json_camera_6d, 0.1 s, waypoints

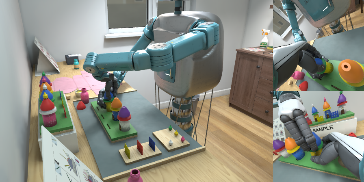R -132 67 1059, 34 76 -56, -93 16 -34, 36, tips 17 22 124, 20 74 125, 4 73 125. L -119 24 1036, 5 91 41, -37 39 -84, 29, tips 15 -24 124, 21 -64 124, 5 -73 126. Base. Camera 520, -1 -93 -37
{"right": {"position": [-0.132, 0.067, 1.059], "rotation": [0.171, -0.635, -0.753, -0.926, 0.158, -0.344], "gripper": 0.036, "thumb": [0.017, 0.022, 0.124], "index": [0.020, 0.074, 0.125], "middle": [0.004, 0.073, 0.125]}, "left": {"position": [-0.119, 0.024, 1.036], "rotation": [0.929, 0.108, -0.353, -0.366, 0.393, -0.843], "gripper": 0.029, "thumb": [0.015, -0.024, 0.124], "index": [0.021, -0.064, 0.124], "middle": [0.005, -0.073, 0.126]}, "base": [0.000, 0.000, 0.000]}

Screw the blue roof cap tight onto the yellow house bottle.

{"right": {"position": [-0.131, 0.069, 1.058], "rotation": [0.183, -0.635, -0.750, -0.924, 0.150, -0.352], "gripper": 0.022, "thumb": [0.011, 0.053, 0.113], "index": [0.020, 0.051, 0.119], "middle": [0.004, 0.063, 0.122]}, "left": {"position": [-0.120, 0.024, 1.035], "rotation": [0.934, 0.109, -0.341, -0.356, 0.386, -0.851], "gripper": 0.013, "thumb": [0.009, -0.038, 0.120], "index": [0.021, -0.061, 0.124], "middle": [0.005, -0.060, 0.122]}, "base": [0.000, 0.000, 0.000]}
